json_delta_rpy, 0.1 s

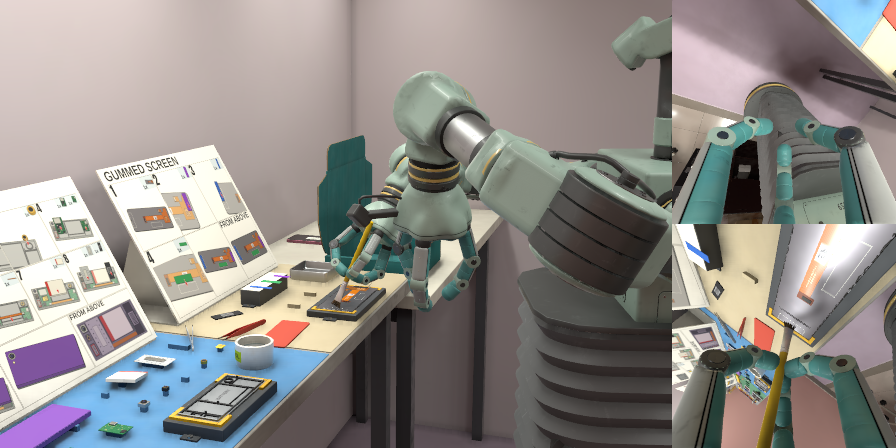R 509 -177 70, 49 38 -78, -84 43 -31, 3, tips 0 -14 132, 2 7 130, -8 3 130. L 379 214 165, 0 -26 -97, 67 -71 19, 30, tips 0 23 147, 20 -12 146, -20 -11 146. Camera 416 1207 458, 8 -98 -20, -100 -8 -1

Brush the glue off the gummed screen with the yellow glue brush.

{"right": {"position": {"x": 4.0, "y": 13.7, "z": -0.2}, "grip": 0.00}, "left": {"position": {"x": 0.3, "y": 0.5, "z": -0.2}}}
